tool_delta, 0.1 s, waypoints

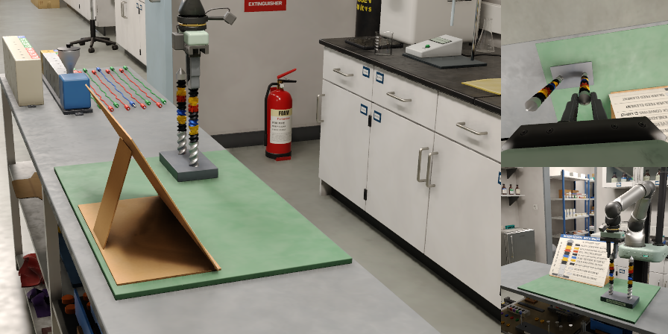R -127 417 1866, 0 100 0, 32 0 -95, 23. Base. Camera 661, 0 32 95, 100 -1 0

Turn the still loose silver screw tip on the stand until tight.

R500500500500500500537 B500500500
